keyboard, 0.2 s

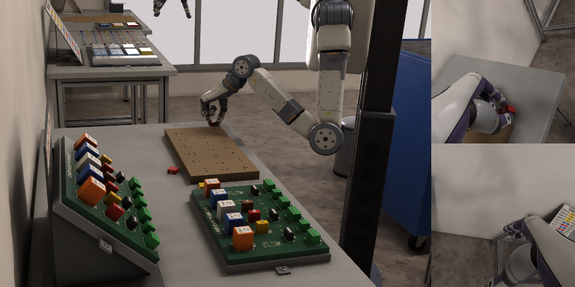R -144 227 1930, 0 100 0, -99 0 17, 96, tips 15 -12 123, 21 106 124, 4 106 125, -13 107 122, -28 104 102. L 13 527 1631, 1 100 0, 94 -1 -35, 1, tips 15 -35 124, 16 -58 125, 6 -44 72, -10 -40 63, -21 -39 57. Base. Camera 554, 1 35 94, 100 -4 0

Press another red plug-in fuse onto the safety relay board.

L> r11 x1 middle 0 0 -3 ring 0 0 -1 little 1 -1 -2
